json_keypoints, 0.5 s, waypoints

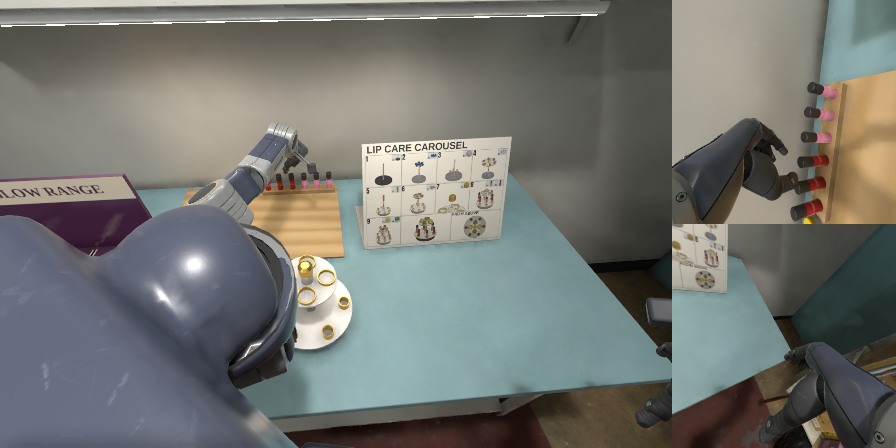R 479 -115 256, 0 0 -100, 100 0 0, 96, tips 15 -12 123, 21 106 124, 4 106 125, -13 107 122, -28 104 102. L 478 784 111, -16 47 -87, -95 -31 0, 17, tips 15 -25 124, 15 -69 126, 6 -44 74, -10 -40 66, -22 -39 60. Base. Head 51 46. Camera 85 65 667, 44 54 -72, 77 -63 0
{"right": {"points": [479.4, -115.1, 376.2, 421.1, -115.4, 256.4, 537.1, -115.4, 256.1], "thumb": [15.0, -12.0, 123.1], "index": [21.1, 105.6, 124.2], "middle": [4.0, 106.3, 125.3], "ring": [-12.5, 106.7, 121.6], "little": [-28.1, 104.4, 102.2]}, "left": {"points": [497.1, 727.6, 214.8, 461.0, 778.7, 110.8, 495.8, 789.9, 110.6], "thumb": [15.3, -24.5, 124.2], "index": [14.9, -68.7, 125.7], "middle": [6.2, -43.5, 74.1], "ring": [-9.8, -40.3, 66.4], "little": [-21.7, -38.9, 60.1]}, "base": [0.0, 0.0, 0.000], "head": [0.883, 0.797]}

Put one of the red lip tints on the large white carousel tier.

{"right": {"points": [479.3, -115.2, 376.2, 421.1, -115.4, 256.3, 537.1, -115.4, 256.1]}, "left": {"points": [496.3, 724.9, 182.7, 460.3, 776.3, 78.8, 494.9, 787.8, 78.9], "thumb": [15.4, -24.4, 125.0], "index": [14.6, -68.8, 125.7], "middle": [6.1, -43.6, 74.3], "ring": [-9.9, -40.4, 66.6], "little": [-21.5, -38.9, 60.1]}}
